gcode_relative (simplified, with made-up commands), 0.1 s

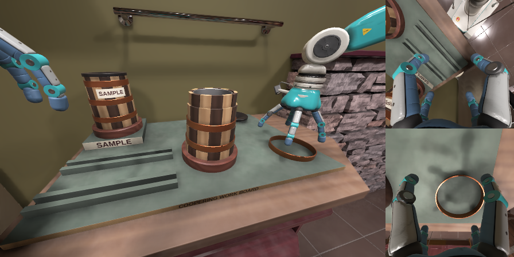R 361 -445 77, 3 3 -100, -85 -53 -4, 126, tips 0 -76 121, 76 0 121, 0 77 121, -77 0 121. L 373 102 213, 7 -10 -99, -99 13 -8, 101, tips 0 58 123, 57 0 123, 0 -57 124, -58 0 123. Base. Head -24 26. Camera 160 -38 256, 82 -37 -44, -41 -91 0

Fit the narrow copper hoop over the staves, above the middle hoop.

T1 G91 G1 X-1.9 Y-4.7 Z-3.3 A-0.2 B0.4 C0.0 S126.1
T2 G91 G1 X-6.3 Y26.9 Z7.6 A0.4 B0.4 C3.5 S101.7
